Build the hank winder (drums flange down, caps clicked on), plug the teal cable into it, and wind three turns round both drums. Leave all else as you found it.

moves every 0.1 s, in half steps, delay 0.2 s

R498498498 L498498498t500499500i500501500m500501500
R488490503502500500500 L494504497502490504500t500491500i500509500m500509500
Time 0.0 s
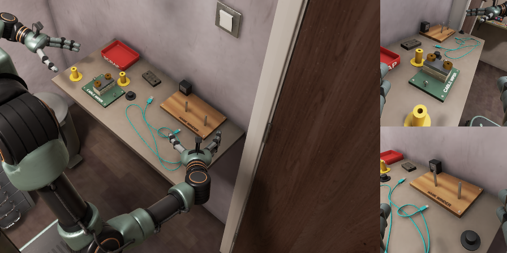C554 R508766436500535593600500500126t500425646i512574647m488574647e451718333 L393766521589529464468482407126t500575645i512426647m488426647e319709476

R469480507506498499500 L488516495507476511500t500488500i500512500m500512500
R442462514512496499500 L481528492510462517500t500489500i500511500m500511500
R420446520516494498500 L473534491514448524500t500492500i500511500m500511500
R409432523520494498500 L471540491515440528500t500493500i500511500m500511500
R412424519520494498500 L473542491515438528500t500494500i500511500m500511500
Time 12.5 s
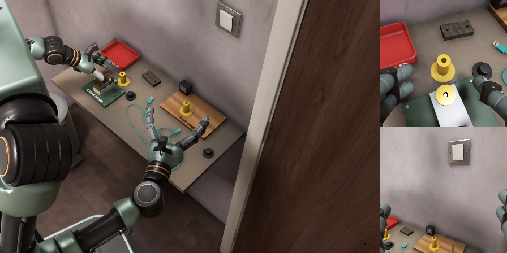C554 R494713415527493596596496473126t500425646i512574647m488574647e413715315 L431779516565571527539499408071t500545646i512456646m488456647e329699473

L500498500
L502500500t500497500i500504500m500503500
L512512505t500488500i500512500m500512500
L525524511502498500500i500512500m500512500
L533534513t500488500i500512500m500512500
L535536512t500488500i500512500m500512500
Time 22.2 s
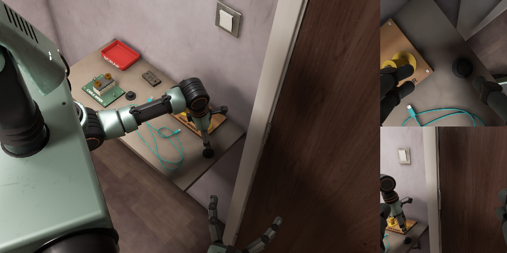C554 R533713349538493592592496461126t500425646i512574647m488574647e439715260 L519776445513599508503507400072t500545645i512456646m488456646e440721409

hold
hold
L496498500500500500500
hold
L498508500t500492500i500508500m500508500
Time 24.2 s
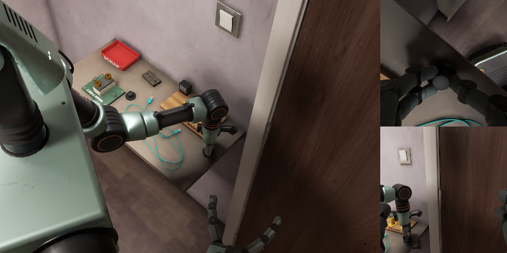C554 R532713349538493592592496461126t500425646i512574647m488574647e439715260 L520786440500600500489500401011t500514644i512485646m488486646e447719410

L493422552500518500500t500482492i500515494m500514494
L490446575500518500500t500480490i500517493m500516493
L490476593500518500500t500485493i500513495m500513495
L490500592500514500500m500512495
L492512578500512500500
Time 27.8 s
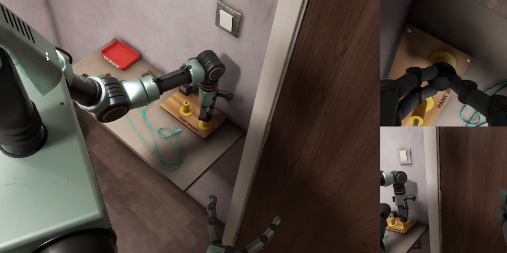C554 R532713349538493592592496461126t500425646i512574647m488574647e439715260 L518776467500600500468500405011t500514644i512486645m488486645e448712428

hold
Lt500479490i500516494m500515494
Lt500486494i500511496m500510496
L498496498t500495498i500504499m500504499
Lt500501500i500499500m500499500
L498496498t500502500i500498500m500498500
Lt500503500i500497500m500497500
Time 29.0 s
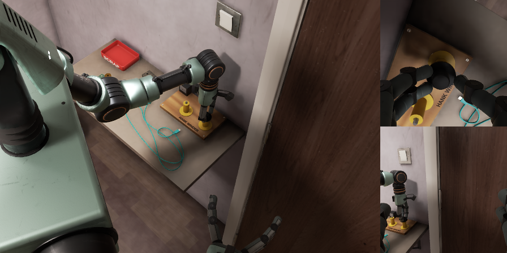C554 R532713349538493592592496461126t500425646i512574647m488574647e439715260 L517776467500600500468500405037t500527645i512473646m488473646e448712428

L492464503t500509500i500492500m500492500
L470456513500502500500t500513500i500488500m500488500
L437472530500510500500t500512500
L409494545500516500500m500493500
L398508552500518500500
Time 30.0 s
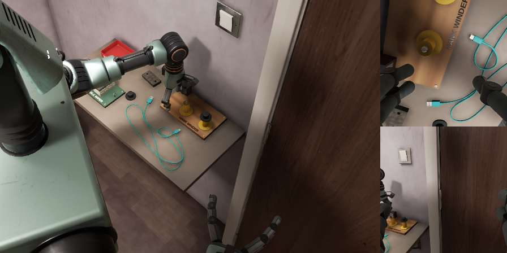C554 R532713349538493592592496461126t500425646i512574647m488574647e439715260 L486773483500600500451500413071t500545645i512456646m488457646e417707444

L401512548500518500500
L399514548500518500500
L398514550500516500500
L407512545500516500500
L424508536500514500500
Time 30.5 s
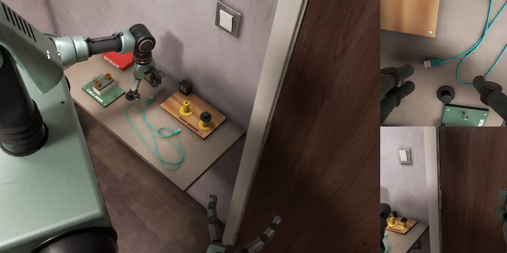C554 R532713349538493592592496461126t500425646i512574647m488574647e439715260 L461777496500600500438500422071t500545645i512456646m488457646e398693453

L449504525500508500500
L475500511500504500500
hold
hold
L500498496
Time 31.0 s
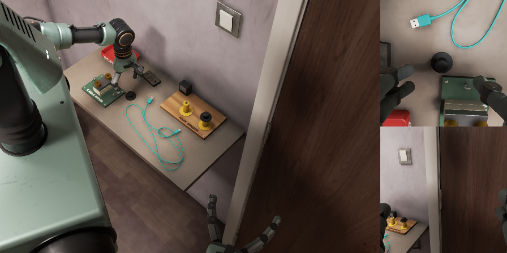C554 R532713349538493592592496461126t500425646i512574647m488574647e439715260 L449778502500600499433500426071t500545645i512456646m488457646e393686456

hold
hold
L500498496
hold
L500498496
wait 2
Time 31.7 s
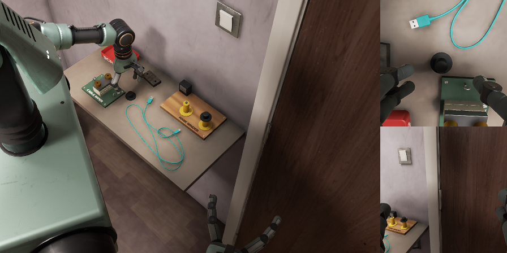C554 R532713349538493592592496461126t500425646i512574647m488574647e439715260 L449778501500600499433500426071t500545645i512456646m488457646e393686456

L500516498502500500500t500496500i500504500m500504500
L500534500t500488500i500512500m500512500
L500546498t500488500i500512500m500512500
L500544500t500488500i500512500m500512500
L500536498t500488500i500512500m500512500
L500526498t500488500i500512500m500512500
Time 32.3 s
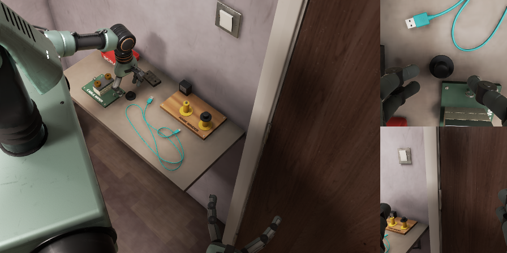C554 R532713349538493592592496461126t500425646i512574647m488574647e439715260 L449786502500600500433500426050t500534645i512467646m488467646e398694452

L500514498t500488500i500512500m500512500
Lt500488500i500512500m500512500
Lt500497500i500502500m500502500
Lt500492497i500506498m500506498
Lt500484493i500513495m500513495
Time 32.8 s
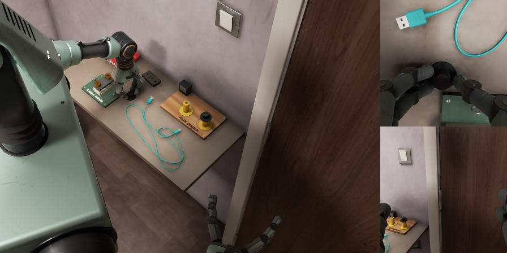C554 R532713349538493592592496461126t500425646i512574647m488574647e439715260 L449791502500600500433500426016t500517646i512483647m488483647e400697450

Lt500475488i500520492m500520492
Lt500476488i500520492m500519492
L498496500
Lm500519492
hold
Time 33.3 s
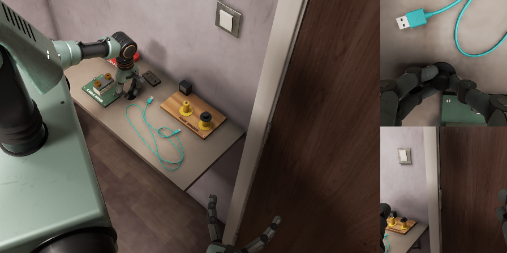C554 R532713349538493592592496461126t500425646i512574647m488574647e439715260 L449791502500600500433500426011t500513644i512485646m488486646e400697450

hold
L502470496
L509440495500502500500
L519422490500516500500
L530420485500530500500
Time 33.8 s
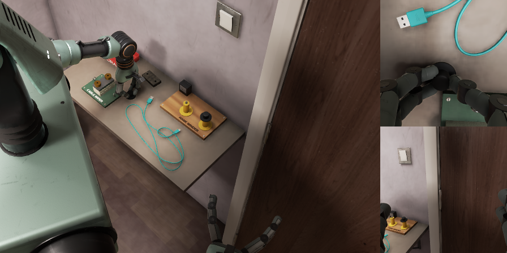C554 R532713349538493592592496461126t500425646i512574647m488574647e439715260 L450787502500600500432500426011t500513644i512486646m488486646e397693452

L544426480500538500500
L555438478500542500500
L567460473500540500500
L576476470500540500500
L584488467500540500500
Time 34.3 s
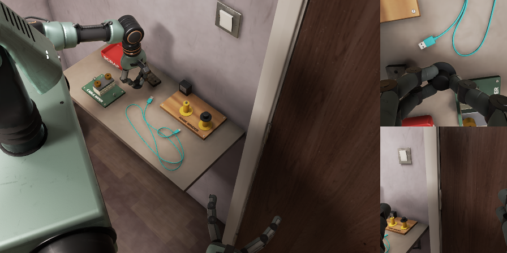C554 R532713349538493592592496461126t500425646i512574647m488574647e439715260 L460770498500600501414500448011t500513644i512486646m488486646e397688456

L584496467500540500500
L586498465500538500500
L588498465500540500500
L586502465500540500500
L582506464502540500500
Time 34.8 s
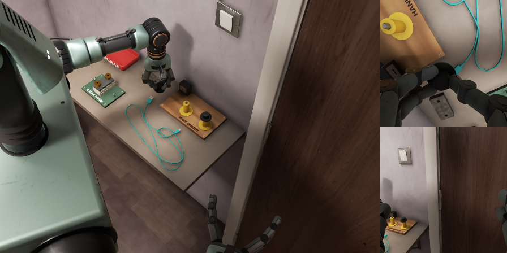C554 R532713349538493592592496461126t500425646i512574647m488574647e439715260 L482768490500600500402500481011t500513644i512486646m488486646e416703448

L572510469502534500500
L557510476502526500500
L530506487500514500500
hold
hold
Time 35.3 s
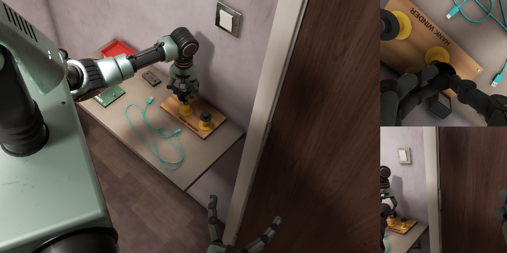C554 R533713349538493592592496461126t500425646i512574647m488574647e439715260 L500771483500600501401500511011t500513644i512486646m488486646e433709440

hold
hold
hold
L498506498
L498516498
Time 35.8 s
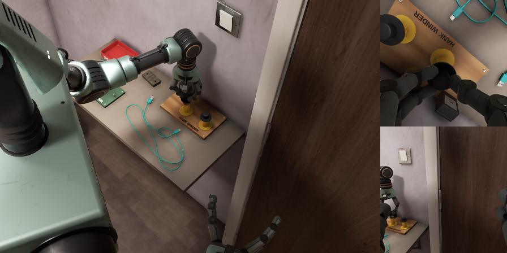C554 R532713349538493592592496461126t500425646i512574647m488574647e439715260 L501771483500600500401500511011t500513644i512486646m488486646e433709440

L498520496
L498516498
L498514498
L498514500
L498508498
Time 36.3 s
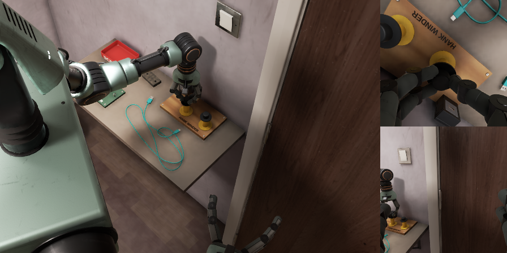C554 R532713349538493592592496461126t500425646i512574647m488574647e439715260 L501775483500600500401500511011t500513644i512486646m488486646e434709439

hold
hold
hold
L498512498
L498520498
L498528498
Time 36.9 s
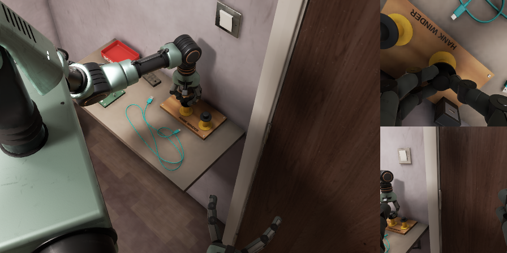C554 R532713349538493592592496461126t500425646i512574647m488574647e439715260 L501776483500600501401500511010t500513644i512486646m488486646e435709439

L498536498
L498538498
hold
hold
L498524498
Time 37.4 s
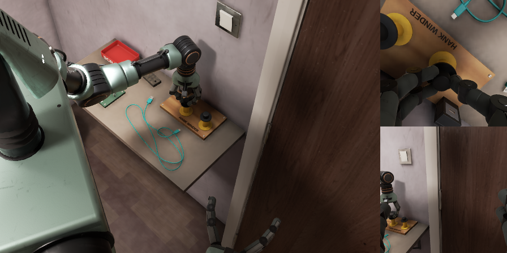C554 R531712348538493592592496461126t500425646i512574647m488574647e439715260 L501777483501600502401501512010t500514644i512486645m488486645e436709439

L498514498
L498504498
L498494498
hold
L498494498
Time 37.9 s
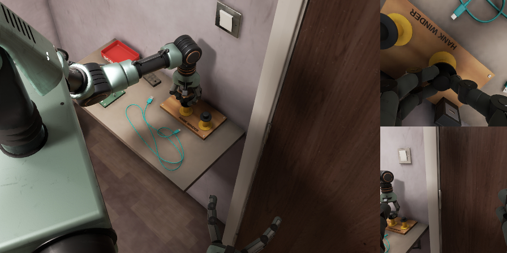C554 R532713349538493592592496461126t500425646i512574647m488574647e439715260 L501776483500600500401500511011t500514644i512486645m488486645e435710439

hold
hold
Lt500481491i500513495m500514495
Lt500488496i500508498m500508498
Lt500512506i500483506m500483506
Lt500540507i500456505m500456505
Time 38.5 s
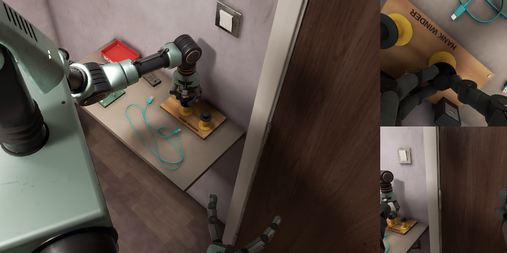C554 R532713349538493592592496461126t500425646i512574647m488574647e439715260 L501776483500600500401500511012t500514645i512485646m488485646e434709439

Lt500555501i500454503m500454503
Lt500545496i500458496m500458496
Lt500526494i500475494m500475494
Lt500512496
Lt500504499i500493498m500493498
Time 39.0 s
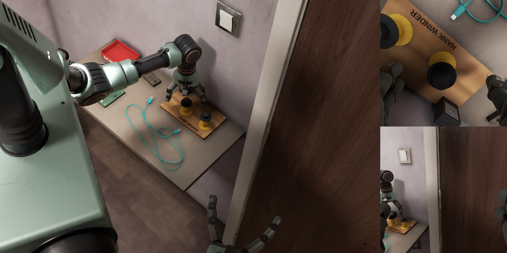C554 R532713349538493592592496461126t500425646i512574647m488574647e439715260 L501776483500600500401500511119t500569647i512433649m488433649e434709439

Lt500503499m500497499
L498494498t500497500i500504500m500503500
L498472500t500489500i500512500m500512500
L492456501500502500500t500489500
L461476512500512500500t500490499i500510499m500510499
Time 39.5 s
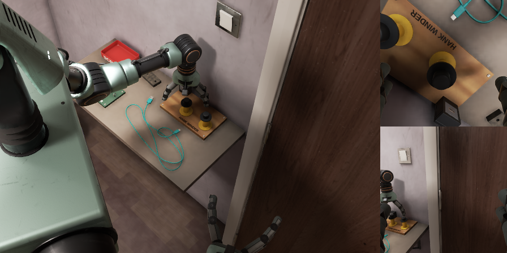C554 R532713349538493592592496461126t500425646i512574647m488574647e439715260 L501774483500600500401500511120t500570646i512432647m488432647e434709440

L427514521500520500500t500493499i500510499m500510499
L409538529500526500500t500494500i500511500m500511500
L406546530498526500500t500495500i500512500m500512500
L400554532500526502500t500494499i500504501m500513498
L384566532501524508500t500493500i500510504m500516502
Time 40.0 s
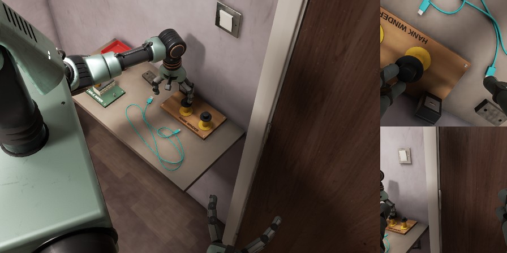C554 R532713349538493592592496461126t500425646i512574647m488574647e438715260 L488775488503600500404503528106t500557646i512430643m488438645e419706445

L380570530501522514500t500492499i500516507m500522504
L391564523500520516500t500494500i500524513m500516499
L420552516504514517500t500498500i500526516m500513491
Lt500501500m500514486
Lt500502500m500512487
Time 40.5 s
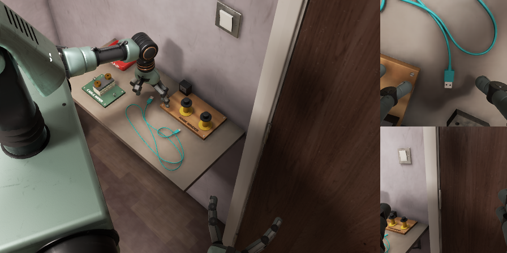C554 R531712350538493592592496462126t500425646i512574647m488574647e439715260 L466787495502600499410502543087t500547645i512428645m488459643e407702448

Lt500501500i500500501m500511493
L502496496t500498500m500510497
Lt500494498m500511500
Lt500492495m500505500
Lt500493493m500505500
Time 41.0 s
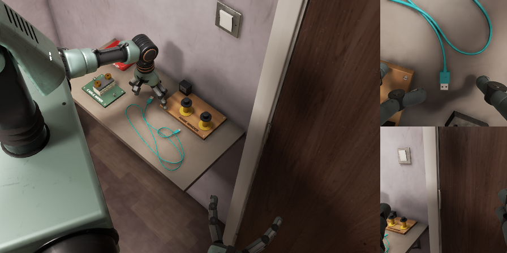C554 R533713349538493592592496461126t500425646i512574647m488574647e439715260 L467787494500600500410500544078t500547645i512426647m488476631e408703447

Lt500494492
Lt500488489
Lt500490491
Lt500493494
hold
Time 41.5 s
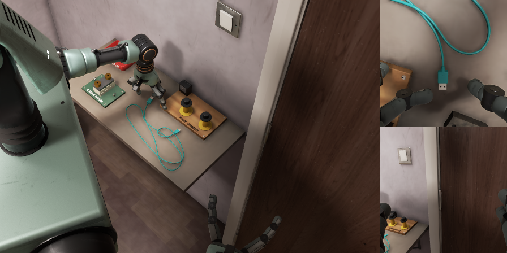C554 R532713349538493592592496461126t500425646i512574647m488574647e439715260 L467787494500600500410500544061t500531632i512426647m488481631e408703447

hold
L498502498t500501504i500502501m500501500
L500518498t500502508i500510503m500505498
L500534498t500506504i500507500m500499500
L500538496t500496496i500509499
